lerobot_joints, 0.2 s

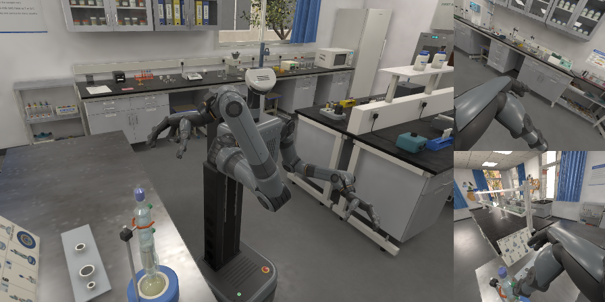R joints 77 20 44 116 -111 -95 50, 177 -525 537, 12 -67 -74, -96 -27 9, 83, tips 17 -3 123, 28 96 124, 6 97 124, -13 40 67. L joints -4 26 -2 114 -134 43 -130, 561 126 119, 35 -79 -51, -91 -41 -1, 96, tips 17 13 122, 29 -106 123, 6 -107 125, -18 -107 121. Torso joints 607. Base. Camera 777 -890 887, -62 63 -46, 70 71 3
{"right_j1.pos": 77.4, "right_j2.pos": 19.8, "right_j3.pos": 43.5, "right_j4.pos": 115.6, "right_j5.pos": -111.1, "right_j6.pos": -94.6, "right_j7.pos": 49.8, "right_grip.pos": 86, "right_thumb_x.pos": 17.0, "right_thumb_y.pos": -3.0, "right_thumb_z.pos": 123.4, "right_index_x.pos": 28.1, "right_index_y.pos": 96.2, "right_index_z.pos": 124.4, "right_middle_x.pos": 5.6, "right_middle_y.pos": 96.6, "right_middle_z.pos": 124.4, "right_ring_x.pos": -13.1, "right_ring_y.pos": 40.4, "right_ring_z.pos": 66.8, "left_j1.pos": -3.6, "left_j2.pos": 25.8, "left_j3.pos": -1.5, "left_j4.pos": 113.6, "left_j5.pos": -134.1, "left_j6.pos": 42.8, "left_j7.pos": -129.8, "left_grip.pos": 100, "left_thumb_x.pos": 16.9, "left_thumb_y.pos": 12.6, "left_thumb_z.pos": 122.0, "left_index_x.pos": 29.1, "left_index_y.pos": -106.0, "left_index_z.pos": 123.5, "left_middle_x.pos": 5.6, "left_middle_y.pos": -106.9, "left_middle_z.pos": 124.6, "left_ring_x.pos": -18.0, "left_ring_y.pos": -107.0, "left_ring_z.pos": 121.0, "t1.pos": 607.5, "forward.pos": 0.0, "left.pos": 0.0, "turn_left.pos": 0.0}

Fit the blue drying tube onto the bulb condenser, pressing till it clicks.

{"done": true}
